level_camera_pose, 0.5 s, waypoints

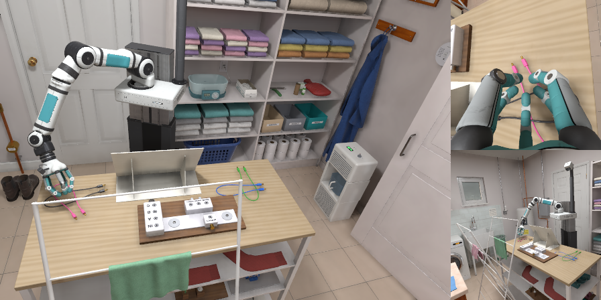R -604 1003 982, 45 78 -44, -56 63 54, 29, tips 0 -23 147, 21 -7 146, 13 18 146, -13 18 146, -21 -7 147. Base. Camera 1096, 7 57 82, 99 -12 0
R349751495545578456444563554029t500500500i500500500m500500500r500500500l500500500 B500500500

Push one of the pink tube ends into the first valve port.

R354757490545578456446563555029l499500500
